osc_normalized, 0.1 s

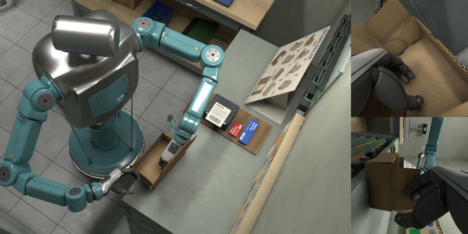R 511 -161 944, 63 55 -55, -42 84 35, 40, tips 15 19 124, 21 74 125, 4 74 125. L 501 24 867, -3 -1 -100, -27 96 0, 37, tips 15 -21 124, 21 -73 125, 5 -72 125. Base. Camera 829 -365 2209, -30 36 -88, 67 74 8

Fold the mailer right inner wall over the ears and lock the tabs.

[0.027, 0.074, 0.013, -0.005, 0.014, -0.003, 0.16, 0.000, 0.000, 0.000, 0.000, 0.000, 0.000, -0.005, 0.004, 0.006, 0.000, 0.000, 0.000, 0.000, 0.000, 0.000, 0.38, 0.003, -0.031, -0.003, 0.000, 0.017, -0.004, 0.000, 0.016, -0.003, 0.000, 0.000, 0.000]
